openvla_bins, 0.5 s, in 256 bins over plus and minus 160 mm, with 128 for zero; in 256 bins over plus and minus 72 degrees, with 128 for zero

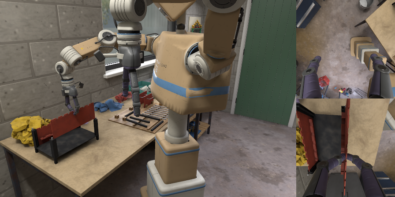R -381 72 1101, 6 94 34, 83 14 -54, 0, tips 0 -6 145, 0 6 146. L -48 6 583, -1 94 34, -28 -33 90, 126, tips 0 75 146, 0 -74 147. Base. Camera 672, 1 -94 -34

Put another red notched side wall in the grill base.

129 134 132 124 127 130 0 128 128 128 128 128 128 128 128 128 128 128 128 255 128 128 128 128 128 128 128 128 128
